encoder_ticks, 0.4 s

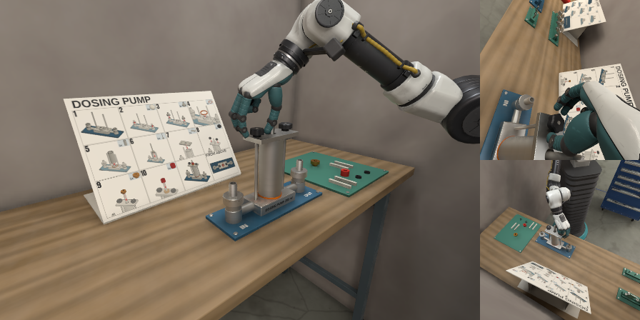R joints 29 19 95 25 -86 -26, 569 -332 1025, 9 -18 -98, 90 43 0, 38, tips 15 21 124, 24 73 125, 6 73 125, -10 40 65, -21 39 59. Torso joints 443. Base. Camera 542 182 1133, 11 -94 -33, -99 -12 -1
2383,2266,3131,2337,1073,1754,38,15,21,124,24,73,125,6,73,125,-10,40,65,-21,39,59,443,0,0,2048

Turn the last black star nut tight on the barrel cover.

2383,2266,3130,2337,1073,1755,13,15,33,124,24,60,125,6,60,125,-10,40,66,-21,39,60,443,0,0,2048
